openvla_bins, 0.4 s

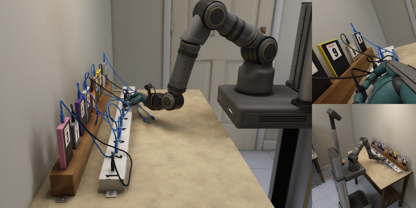R -126 -3 1136, -95 31 10, -3 -37 93, 5, tips 17 26 91, 15 50 92, 6 38 53. Base. Camera 1243, 1 -95 -33

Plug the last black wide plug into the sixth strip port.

129 128 127 132 124 129 0 128 128 128 128 128 128 128 128 128 128 128 128
